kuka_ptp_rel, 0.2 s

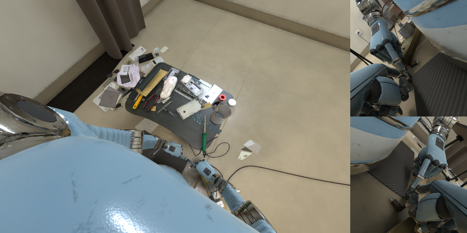R joints 39 19 -54 17 -20 41 12, 337 -125 21, 9 -9 -99, 22 97 -7, 0, tips 34 119 86, 32 167 127, 6 62 69, -9 58 62, -21 58 56. L joints 41 11 -49 16 -29 36 11, 344 46 20, 13 7 -99, -15 99 5, 0, tips 34 -119 86, 32 -166 127, 6 -62 69, -9 -58 63, -21 -58 57. Torso joints 14. Camera 277 29 925, 31 19 -93, 52 -86 0

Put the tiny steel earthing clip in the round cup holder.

R: PTP_REL {A1 0.00, A2 0.01, A3 -0.06, A4 0.27, A5 -0.04, A6 -0.25, A7 0.13}
L: PTP_REL {A1 0.14, A2 -0.32, A3 0.13, A4 -0.55, A5 0.08, A6 0.15, A7 -0.27}
